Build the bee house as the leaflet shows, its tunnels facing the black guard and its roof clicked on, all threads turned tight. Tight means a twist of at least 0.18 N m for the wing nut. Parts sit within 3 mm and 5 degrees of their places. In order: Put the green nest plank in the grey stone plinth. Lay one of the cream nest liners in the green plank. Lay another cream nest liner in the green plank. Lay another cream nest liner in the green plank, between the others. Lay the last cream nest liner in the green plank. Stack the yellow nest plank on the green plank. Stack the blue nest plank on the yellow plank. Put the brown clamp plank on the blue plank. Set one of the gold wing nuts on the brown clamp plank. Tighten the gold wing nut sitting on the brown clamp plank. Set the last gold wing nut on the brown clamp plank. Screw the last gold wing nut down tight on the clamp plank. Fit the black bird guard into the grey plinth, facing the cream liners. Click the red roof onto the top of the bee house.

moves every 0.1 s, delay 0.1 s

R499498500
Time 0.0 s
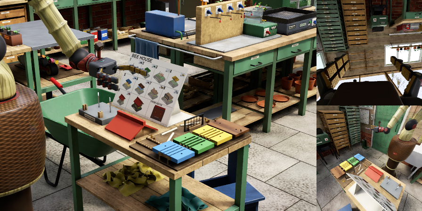C521 R477629650575507435566497575132e365540687

B502497500
B509489500
B518478500
R503501498 B526467500
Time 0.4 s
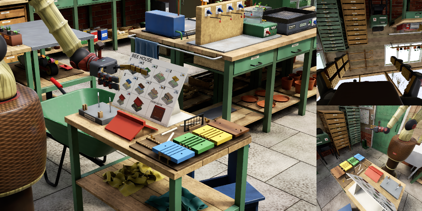C521 R479628649575506435566497575132e367540687

B533458500
B538451500
B541448500
B541447500
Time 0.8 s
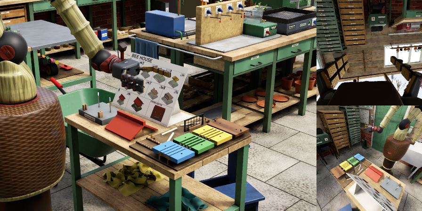C521 R502629644575507435566497575132e386540683

B540450500
B535456500
B529464500
B521474501
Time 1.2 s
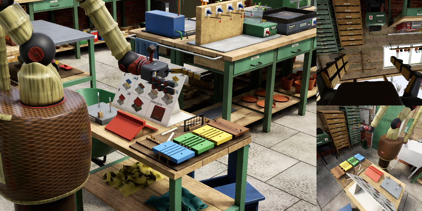C521 R527629640575507435566497575132e411540678

B512485501
hold
hold
R498498500
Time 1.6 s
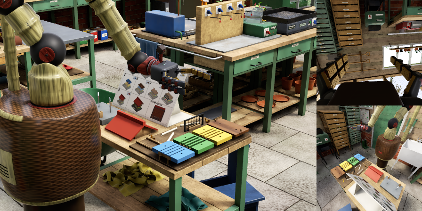C521 R533629639575507435566497575132e419540676

hold
hold
hold
hold
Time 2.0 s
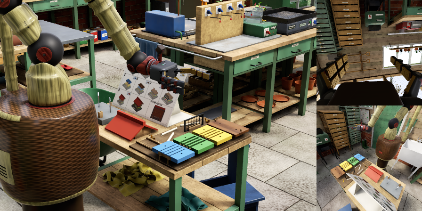C521 R533629639575507435566497575132e420540676

hold
hold
hold
R499488504503499501488
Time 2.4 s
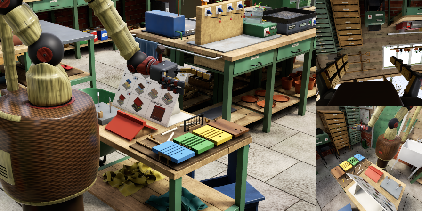C521 R533629639576507435565497576132e420540676

R500477510507497503500
R499468524513494504500
R498470538519492505500
R498474549522490506500
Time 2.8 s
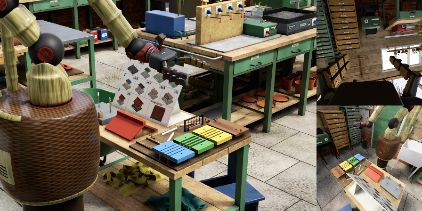C521 R533621645579517441561490578125e411533675

R499481552523490507500
R500487552523490509500
R501490552524490510500
R501493552523491511500
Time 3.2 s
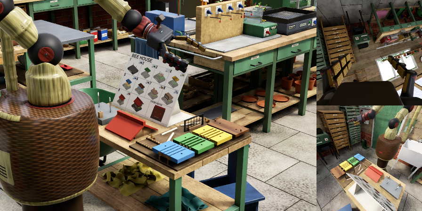C521 R532613666582541460553471580120e396523673

R500494551522492512500
R499496551521492513500
R499497550520493513500
R499499545517494513500
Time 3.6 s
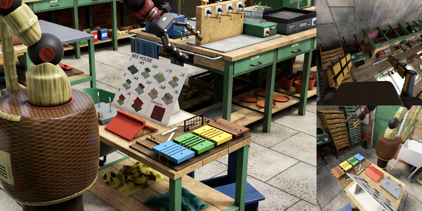C521 R532611687576563484551457574120e395513672

R500500539514495512500
R500501535513495511500
R499503534512496511500
R498506534511497512500
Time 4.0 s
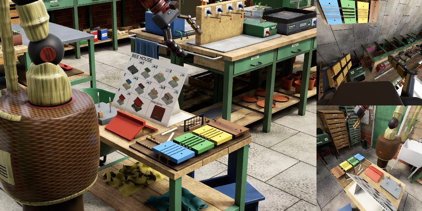C521 R531611703566575502554451569120e403502675

R498508535510497512500
R498511530509497511500
R498513522507497509500
R498511511
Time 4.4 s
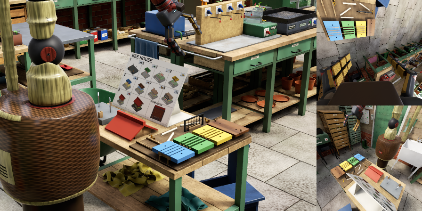C521 R531615716553584514559452565120e411499677

R498505503502499502500
hold
hold
hold
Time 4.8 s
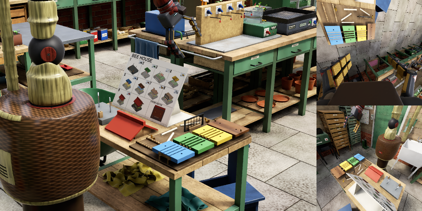C521 R531617717551585516560452564120e414500678

hold
hold
R499498499
hold
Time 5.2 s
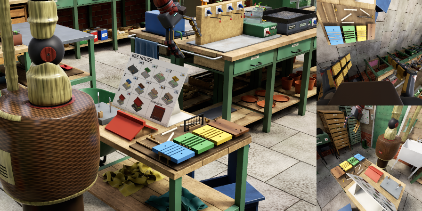C521 R531617717550585516560452564120e414500678

hold
hold
hold
R499499499
R499500499
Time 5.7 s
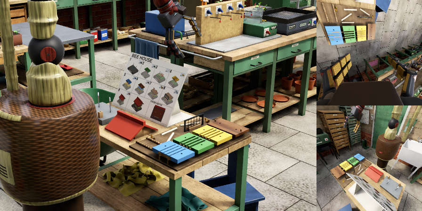C521 R531617717550585517560452564120e414500678

R499503499e503505501
R499508499e503510501
R498512499e503515501
R499515499e503518501
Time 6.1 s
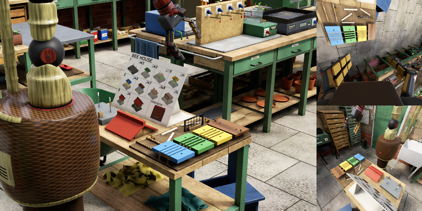C521 R531620717550585516560452564120e414501678

R499518499e503520501
R499523499e505522502
R499524499e506522502
R499522499e505522502
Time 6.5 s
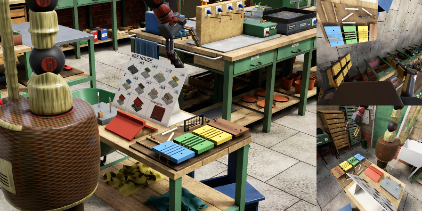C521 R531629717550585516560452564120e414509679

R499520499e504521501
R499518499e503521501
R498519499e503521501
R499518499e502521501
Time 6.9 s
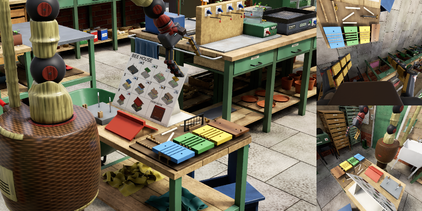C521 R531637717550585517560452564120e415517679

R499519499e503521501
R499519500e503521501
R499519500e503521501
R499518499e503521501
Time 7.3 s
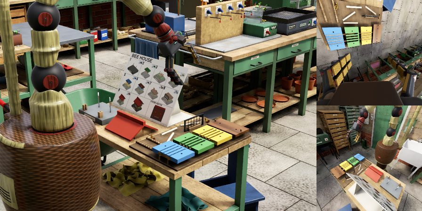C521 R531646717550585517560452564120e415526679

R499518499e503521501
R499519499e503521501
R499519499e503521501
R499518499e502521501
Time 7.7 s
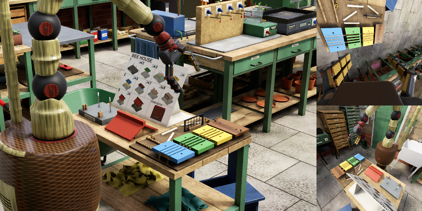C521 R531654717550585517560452564120e415534679

R499517499e502521501
R499518499e503521501
R499519499e504521501
R499518500e503521501
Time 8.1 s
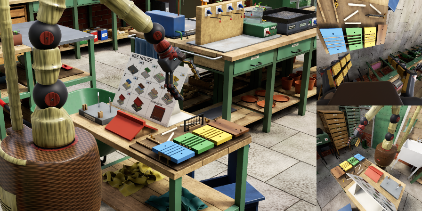C521 R531662717550585517560452564120e415542679

R499518500e502521501
R499518499e502521501
R499519499e503521501
R499519499e503521501
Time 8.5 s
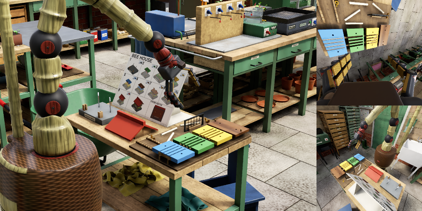C521 R531670717550585516560452564120e415550679

R499518499e503521501
R499519499e503521501
R499519499e503521501
R499520500e503521501
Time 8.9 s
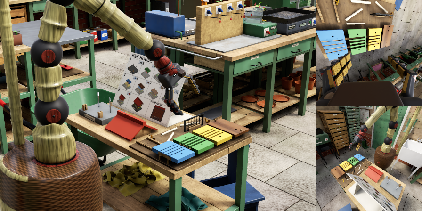C521 R531678717550585517560452564120e415558679

R499518500e502521501
R499519499e503521501
R499518499e503521501
R499518499e503520501
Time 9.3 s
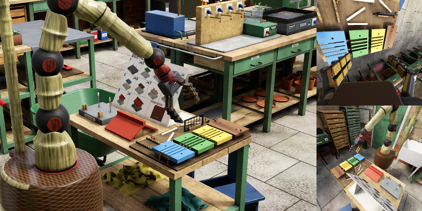C521 R531687717550585517560452564120e415566679

R499517500e503520501
R499517499e502520501
R499518499e503521501
R499518499e503521501
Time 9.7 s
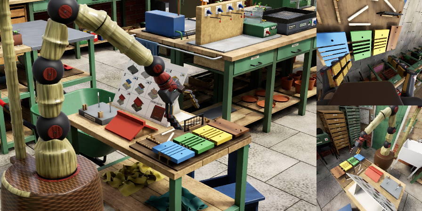C521 R531694717550585517560452564120e415574679

R499516500e502520501
R499513500e500519500
R499509499e499516500
R499505499e501511500
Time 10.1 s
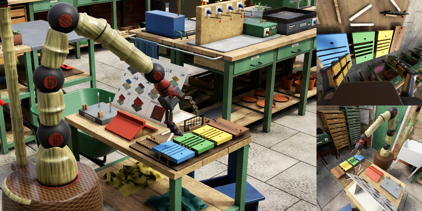C521 R531701717550585517560452564120e415582679

hold
hold
hold
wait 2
R501497500499500504486
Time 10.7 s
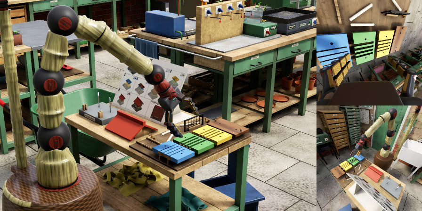C521 R531702717550585517560452564120e414585678

R503495501498500508500
R507497503497500511500
R508503503496500514500
R509508504495500516500
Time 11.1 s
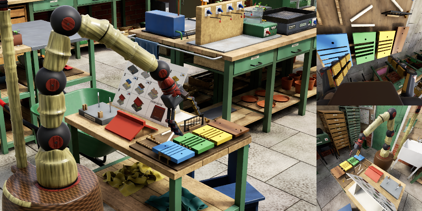C521 R532701718542589514564459565120e418585680

R508510504495500517500
R507513503495501516500
R505515502495501516500
R503519502495501515500
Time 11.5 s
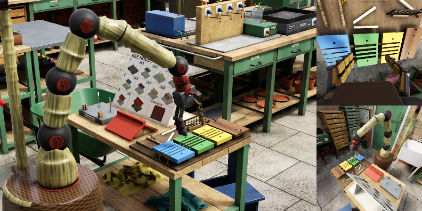C521 R536705720521598507571480567106e434589685

R502521502496500514500
R500521501497500510500
R499517500499500506500
R498510499
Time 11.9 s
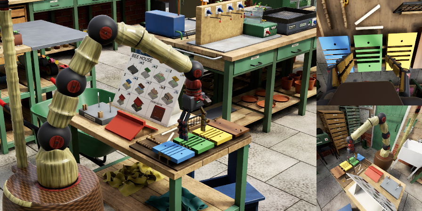C521 R537714720501600500574499567106e448596690

R498502499500500500500
hold
hold
hold
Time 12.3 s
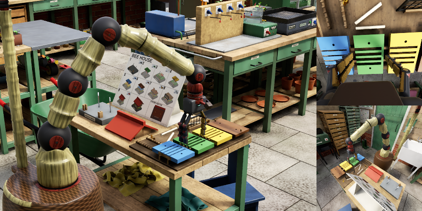C521 R537717720499600500574500567106e450597691

hold
R499499500
R499498500
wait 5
R498504501
R498510501500501499500
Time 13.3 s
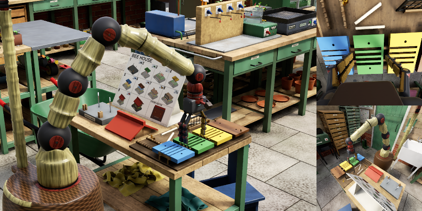C521 R537717720499600500574500567106e450597691

R498514501
R499512500
R499507500
hold
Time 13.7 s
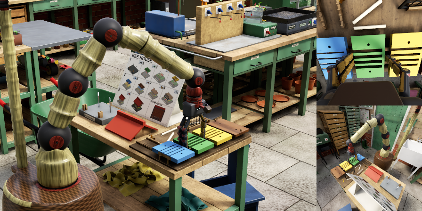C521 R537722721500600500574500567106e452598691

hold
R499497500500500500484
hold
hold
